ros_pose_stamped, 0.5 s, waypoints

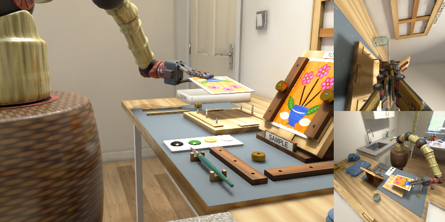R 715 226 142, 34 -94 -11, -4 -13 99, 3. Base. Camera -35 -666 270, 53 82 -21, 84 -54 -1
pose: {position: {x: 0.7150, y: 0.2263, z: 0.1418}, orientation: {x: 0.738, y: 0.096, z: 0.143, w: 0.653}}
gripper: {position: 0.0030}
base: {forward: 0.0000, left: 0.0000, turn_left: 0.000}

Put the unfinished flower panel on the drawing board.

pose: {position: {x: 0.7150, y: 0.2263, z: 0.0678}, orientation: {x: 0.733, y: 0.094, z: 0.159, w: 0.655}}
gripper: {position: 0.0000}
base: {forward: 0.0001, left: -0.0001, turn_left: 0.000}
